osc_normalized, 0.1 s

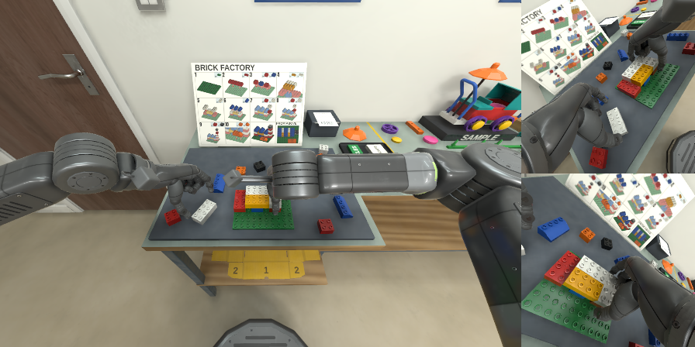R 473 -38 46, 0 0 -100, 100 0 0, 49, tips 15 3 124, 15 90 126, 7 44 70, -10 40 62, -21 40 57. L 441 155 74, -12 -23 -97, -89 46 0, 48, tips 15 -4 124, 15 -90 125, 6 -43 75, -10 -40 66, -22 -39 60. Base. Head 0 34. Camera 183 1 436, 70 0 -72, 0 -100 0

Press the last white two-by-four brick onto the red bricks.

[0.001, 0.000, 0.019, 0.000, 0.000, 0.000, -0.01, 0.006, 0.008, 0.000, 0.000, 0.000, 0.000, 0.000, 0.000, 0.000, 0.000, 0.000, 0.000, 0.000, 0.000, 0.000, 0.000, 0.000, 0.000, 0.000, 0.000, 0.000, 0.01, 0.000, 0.000, 0.000, 0.000, 0.000, 0.000, 0.000, 0.000, 0.000, 0.000, 0.000, 0.000, 0.000, 0.000, 0.000, 0.000, 0.000, 0.000, 0.000, 0.000]
